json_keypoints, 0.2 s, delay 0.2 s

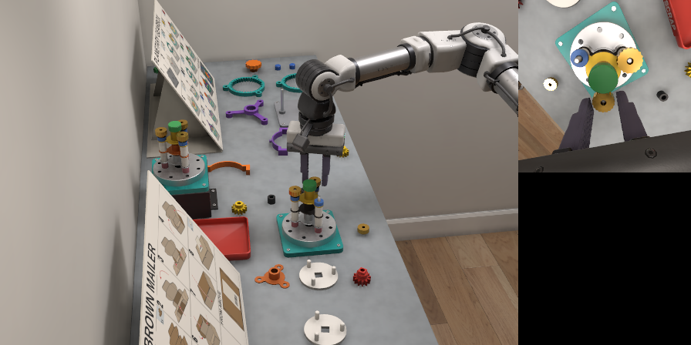R 657 -259 924, 0 0 -100, 95 -31 0, 29. Base. Camera 900 930 1740, -9 -83 -55, -99 12 -3
{"arm": {"points": [656.9, -258.8, 1043.9, 633.6, -251.1, 923.9, 680.5, -266.4, 923.9]}, "base": [0.0, 0.0, 0.000]}

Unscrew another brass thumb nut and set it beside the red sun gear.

{"arm": {"points": [653.7, -255.8, 1043.9, 645.9, -232.0, 924.0, 662.1, -279.1, 923.9]}}
